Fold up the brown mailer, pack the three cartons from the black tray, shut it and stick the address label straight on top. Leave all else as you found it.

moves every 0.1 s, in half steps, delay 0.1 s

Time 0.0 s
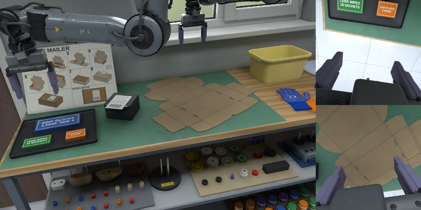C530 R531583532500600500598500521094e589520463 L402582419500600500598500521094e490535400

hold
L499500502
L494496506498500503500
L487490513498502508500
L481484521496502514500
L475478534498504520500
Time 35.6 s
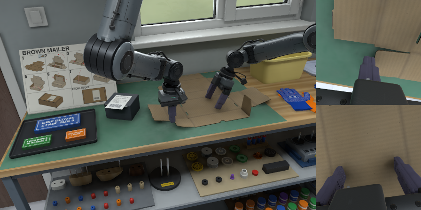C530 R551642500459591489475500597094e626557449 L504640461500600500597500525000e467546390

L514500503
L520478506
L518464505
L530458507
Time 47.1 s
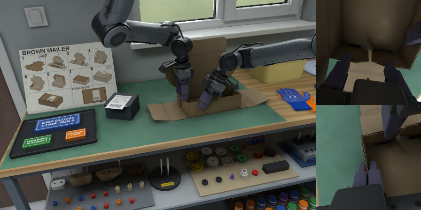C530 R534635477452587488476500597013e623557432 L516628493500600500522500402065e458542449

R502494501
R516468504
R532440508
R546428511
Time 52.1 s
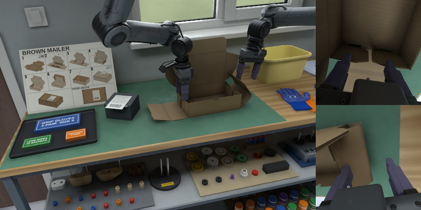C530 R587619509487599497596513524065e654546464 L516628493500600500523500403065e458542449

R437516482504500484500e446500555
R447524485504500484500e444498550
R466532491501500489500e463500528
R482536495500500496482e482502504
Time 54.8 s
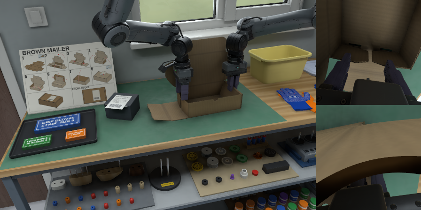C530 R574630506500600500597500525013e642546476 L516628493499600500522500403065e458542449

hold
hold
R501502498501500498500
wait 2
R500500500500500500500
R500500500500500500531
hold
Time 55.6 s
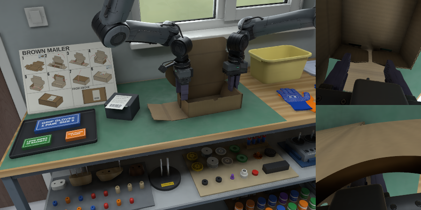C530 R574630506499600500597501525013e643545476 L516628493500600500522500403065e458542449

hold
hold
hold
hold
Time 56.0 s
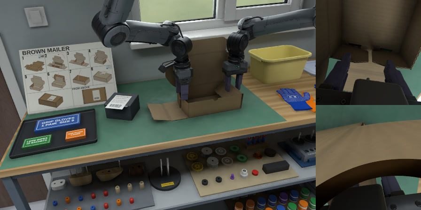C530 R574630506499600500597501525044e643545476 L516628493500600500522500403065e458542449

R500504500
R491518495
R483534493501500498500
R492542494
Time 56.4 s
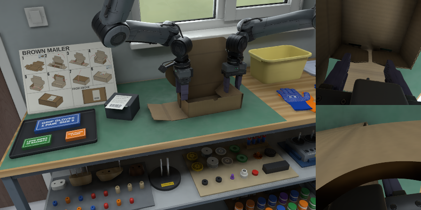C530 R573633506499600500597501525044e642546476 L516628493500600500522500403065e458542449

R503540499
R507536499
R503530499
R503518499
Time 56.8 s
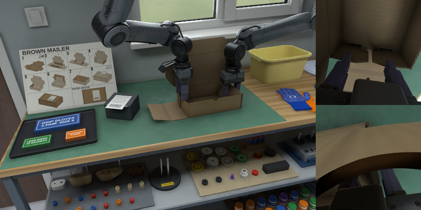C530 R573641506500600500597500525044e640546476 L516628493500600500522500402066e458542449

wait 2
R502500501500500500460
R502500501500500500460
R503500499500500500460
hold
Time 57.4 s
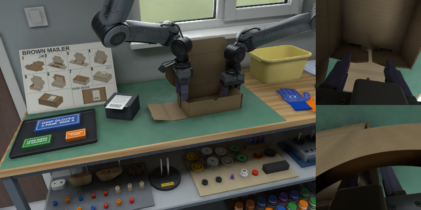C530 R573642506499600500597501525044e640547476 L516628493500600500522500402066e458542449

hold
R502500501500500500490
R502502501501500498490
R502502501500500496490
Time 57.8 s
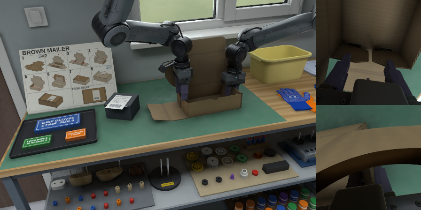C530 R573642506498600499597502525021e641546476 L516628493499600500522500403065e458542449

R503502499501500494490
R504500500502500496491
R511500501502500496477
R509498500
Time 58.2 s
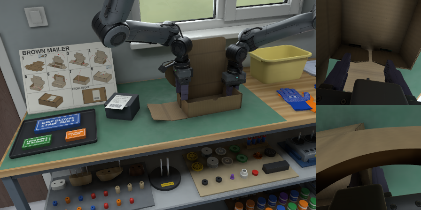C530 R574642506498600500597502525016e641546476 L516628493500600500522500403065e458542449

hold
hold
hold
R502504501499500502495
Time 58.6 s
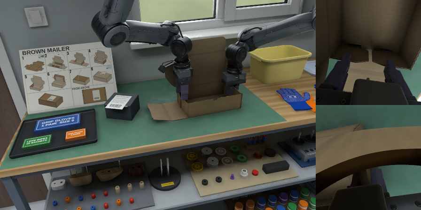C530 R575642506500600500597500524013e641546476 L516628493500600500522500403065e458542449

R501508503
R499510502500500500495
R499514502
R499518502
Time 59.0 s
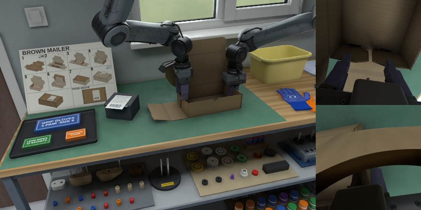C530 R575642506500600500597500525013e641546476 L516628493500600500522500403065e458542449

R499522502
R500522500
hold
hold
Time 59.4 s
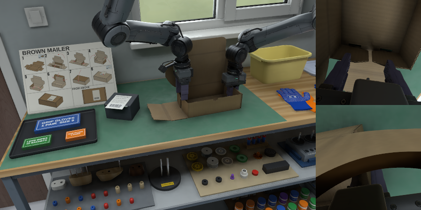C530 R575643507500600501597500525014e641546476 L516628493500600500522500403065e458542449

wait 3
R500508500
R500500500500500500510
R500498500500500500504
R500494500
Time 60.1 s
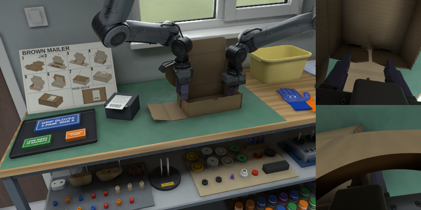C530 R575643507500600501597500525013e641546476 L516628493500600500522500403065e458542449

R500474500
R499452497497500501500e508494506
R501444498
R500448500
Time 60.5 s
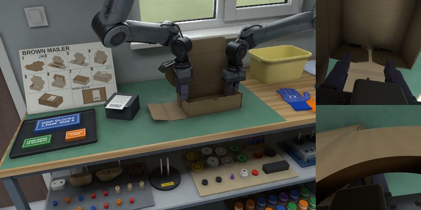C530 R574638507500600500597500525017e642546476 L516628493500600500522500403065e458542449

R501468498
hold
hold
R498502499500500500489
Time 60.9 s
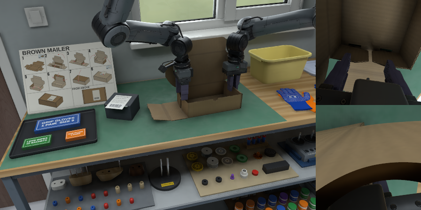C530 R574630507500600500597500525017e642546476 L516628493500600500522500403065e458542449

hold
R501500498
hold
hold
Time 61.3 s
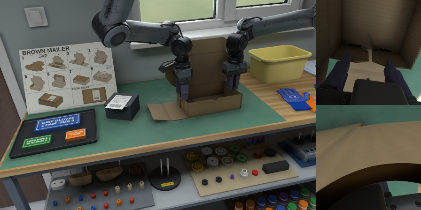C530 R574630507500600500597500525017e642546476 L516628493500600500522500403065e458542449

hold
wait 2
R496504498
R496508498
R499514497
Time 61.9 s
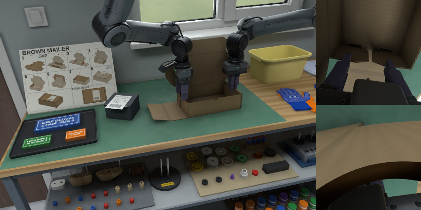C530 R575630507500600500597500525008e642546476 L516628493500600500522500403065e458542449

R499520497
R499524497
R499526497
R499524497500500500504
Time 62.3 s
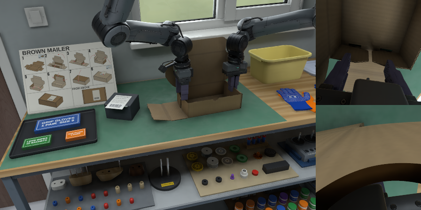C530 R575631507500600500597500525009e642546476 L516628493499600500522500403065e458542449

R500522496500500500508
R500520496
hold
R500516496
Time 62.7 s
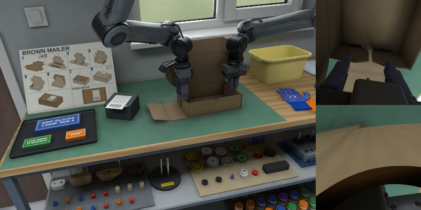C530 R574633507500600500597500525010e642546476 L516628493500600500522500403065e458542449

R500518496
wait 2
R502512496 L495492493
R502508496 L491470491496500498460e485488510
L482452491498500499460e468470522
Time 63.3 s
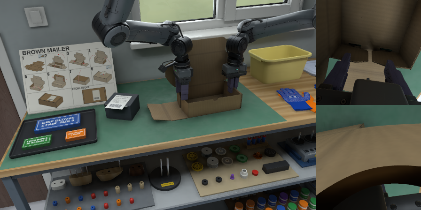C530 R574633507500600501597500525010e642546476 L516627492499600499522499403066e458542449

L470450489500496500460e456458524
L456466481498474499500e442450512
L442484476498452499460e435448499
L438496476499440497464e438454481
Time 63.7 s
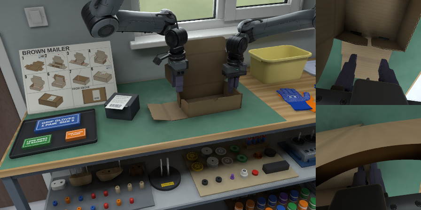C530 R574633507500600500597500525010e642546476 L510617490500600499531499405036e448534453

L438504476497438496500
L440510477497438496500
L441514480499438497500
L439520486499438497500
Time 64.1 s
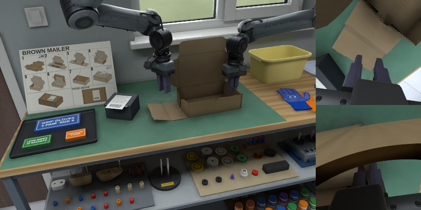C530 R574633507500600500597500525010e642546476 L496618485503600498571497429018e436526445

L440526489499438497500
L444534491498436499500
L448540491498436499500
L457548495501438498500
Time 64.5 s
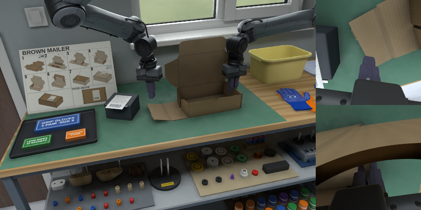C530 R574633507500600500597500525010e642546476 L483623482505600499596495471000e430523435

L466554496501440498500
L481560497501450498500
L492562498501462498500
L497552496500480500500
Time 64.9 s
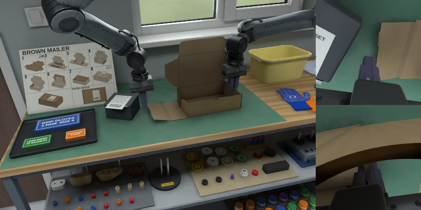C530 R574633507500600500597500525010e642546476 L476635482506600502599494516000e431526429

L498536499
L500518500500500500500
hold
hold
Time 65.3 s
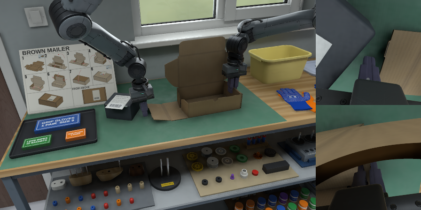C530 R574633507500600500597500525010e642546476 L475644482506600502597493525000e435530429

L512502499
L523502503
L523494503502500492500
L514482503504500484500
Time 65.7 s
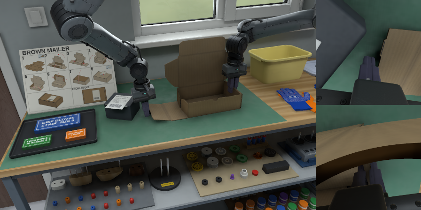C530 R574633507500600500597500525010e642546476 L478644482506600502597493525000e436531430

L517470502506500480500
L525462504506500480540
L535452507504500480540
L538446509503500481540
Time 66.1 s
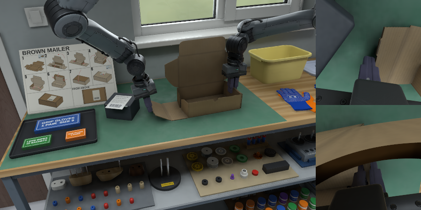C530 R574633507500600500597500525010e642546476 L482637483519598506595480524000e433528427

L540446510503500490540
L542450511502500501540
L548454512497500510540
L554462513494500515538
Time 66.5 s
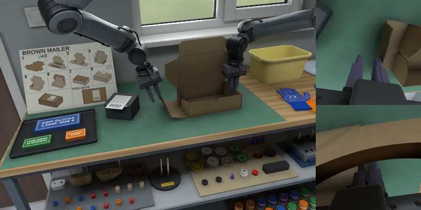C530 R574633507500600500597500525010e642546476 L490625485526596507593473523028e431525427

L562474515495500518500
L566484517495500518500
L569496516495500518500
L569506516497500519500
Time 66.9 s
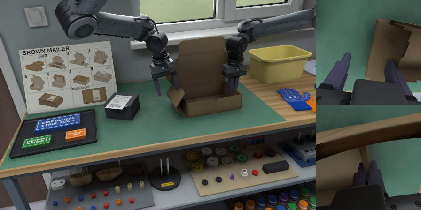C530 R574633507500600500597500525010e642546476 L503619488515599504596485524066e439533437

L564518516497500519500
L556526514495500518500
L536532510496500512500
L518536505499502506482e526506516
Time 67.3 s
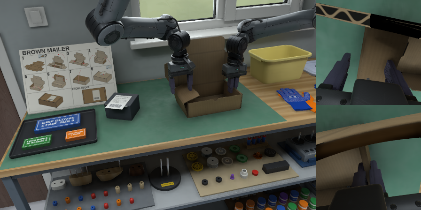C530 R574633507500600500597500525010e642546476 L517622492502600501597498525066e456541449

R500506496 L511532501
L516524504500500500500
L509526500
L496528498500500500482
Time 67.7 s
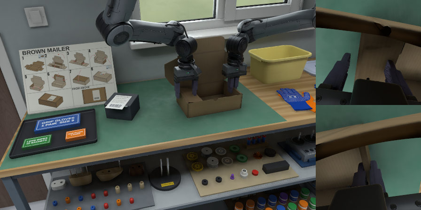C530 R574633507500600500597500525010e642546476 L521629493499600500597501524064e461543452

L491532495
L491534495
L491534495500500500497
L491532495
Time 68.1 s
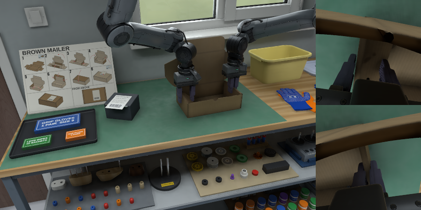C530 R574633507500600500597500525010e642546476 L520635493500600500597500524047e461543451

L493532496
L495528497
L496516498
hold
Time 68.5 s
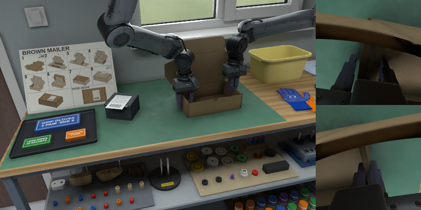C530 R574633507500600500597500525010e642546476 L519642493500600500597500524044e461544450

L499502497
L499502497500500500460
L499502497500500500460
L496500498500500500460
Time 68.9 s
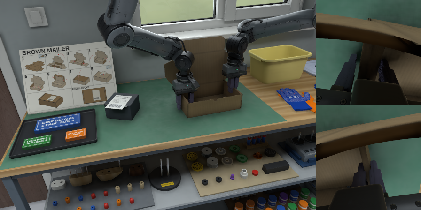C530 R574633507500600500597500525010e642546476 L519642493500600500597500524044e461544450

hold
L498500499499500502461
hold
L505502498499500502500
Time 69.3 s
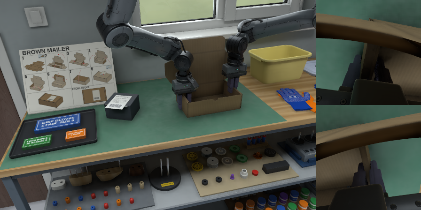C530 R574633507500600500597500525010e642546476 L518642492500600500597499524025e461543450

L507500499
L503498499
L499498497
L496498498
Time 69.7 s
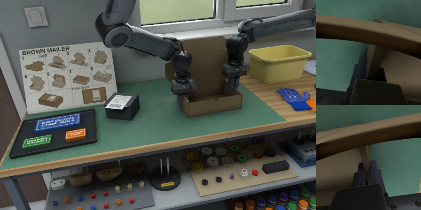C530 R575633507500600501597500525010e642546476 L517643492500600500597500524013e460543449

L496498498
L496496498
hold
hold
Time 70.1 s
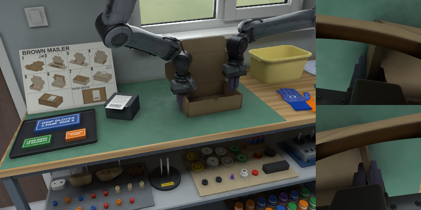C530 R575633507500600500597500525010e642546476 L517642492499600500597501524013e460543449

hold
L498500499501500498510
L498500499501500498504
hold
L498498499500500500500
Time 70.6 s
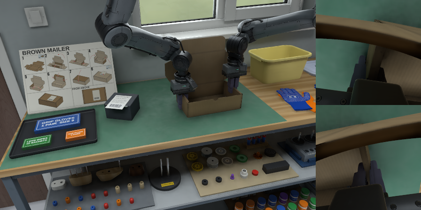C530 R574633507500600500597500525010e642546476 L517642492499600500597501525013e460543449

hold
hold
L500488500
L500468500
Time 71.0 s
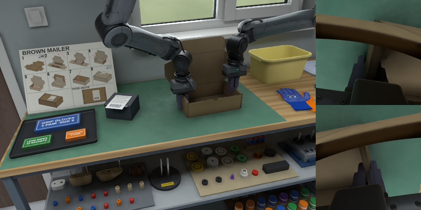C530 R574633507500600500597500525010e642546476 L517642492499600500597501525017e460543449

L501454498e488492505
L501450498
L500460500
L500482500
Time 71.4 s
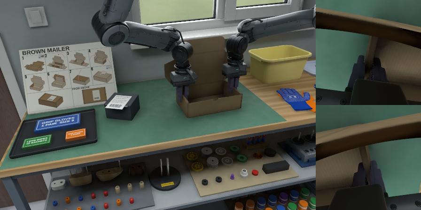C530 R574633507500600500597500525010e642546476 L517632492500600500597500525017e457542450

L500496500
hold
L500500500500500500490
hold
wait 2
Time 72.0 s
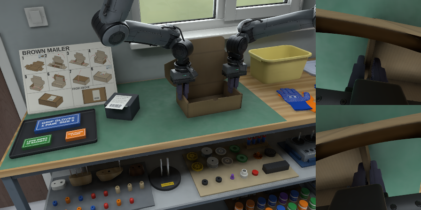C530 R574633507500600500597500525010e642546476 L517630492499600500597501525017e457542450

hold
hold
L501502498
L503506499500500500497
